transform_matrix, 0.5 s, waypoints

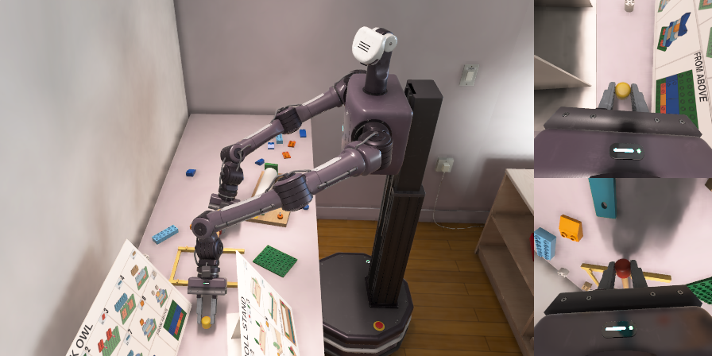R 589 177 46, 24 41 -88, -96 1 -26, 26. L 567 582 62, -1 72 -70, 100 1 0, 27. Base. Camera 338 1364 1177, 5 -80 -60, -100 -5 -1
right matrix: 0.102 -0.965 0.242 0.589 -0.910 0.008 0.414 0.177 -0.401 -0.262 -0.878 0.046; gripper: 0.026
left matrix: -0.004 1.000 -0.005 0.567 0.699 0.007 0.715 0.582 0.715 -0.001 -0.699 0.062; gripper: 0.027
base: 0.000 0.000 0.000

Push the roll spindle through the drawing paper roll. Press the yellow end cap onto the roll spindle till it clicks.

right matrix: 0.078 -0.972 0.221 0.575 -0.908 0.022 0.419 0.083 -0.412 -0.233 -0.881 0.082; gripper: 0.000
left matrix: -0.005 1.000 -0.008 0.566 0.697 0.010 0.717 0.582 0.717 -0.002 -0.697 0.079; gripper: 0.000
